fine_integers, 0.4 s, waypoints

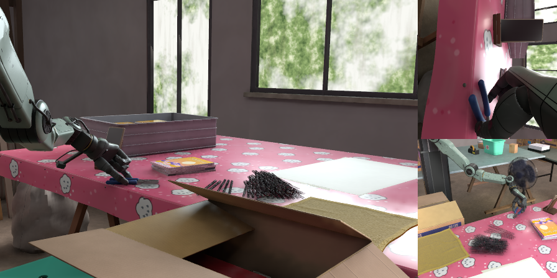R 731 398 16, 45 -56 -69, 78 62 0, 27, tips 19 23 149, 19 87 149, 8 52 85, -13 48 76. Camera -198 -806 363, 74 66 -14, 67 -74 2
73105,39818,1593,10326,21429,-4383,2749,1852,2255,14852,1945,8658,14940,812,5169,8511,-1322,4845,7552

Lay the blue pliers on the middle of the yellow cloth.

73132,39866,6242,10329,21423,-4372,1266,2031,4352,14460,2245,6672,14528,814,5195,7957,-1321,4948,7124
